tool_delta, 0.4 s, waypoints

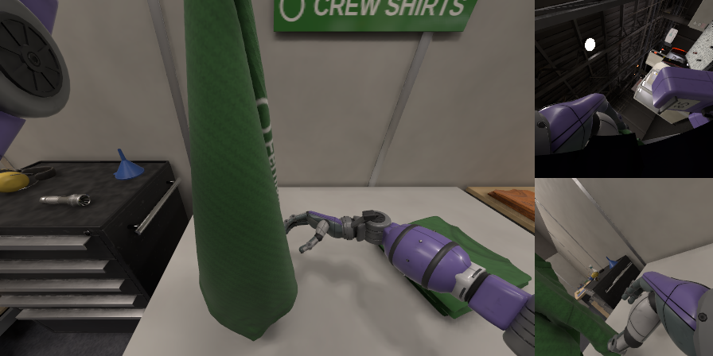R 74 405 337, -84 26 -47, -49 0 87, 70, tips 15 4 125, 21 89 126, 4 89 126, -13 89 121. L -55 -201 226, 78 61 -15, -46 71 54, 0, tips 13 -42 124, 23 -49 125, 7 -53 127, -13 -47 121. Base. Head 0 32. Camera 1390, 0 53 85, 100 0 0

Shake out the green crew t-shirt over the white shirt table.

R495489541485500504501t500501500i500499500m500500500r500500500 L500499500500500500500t506466481i496520490m497513493 B500500500 E500500
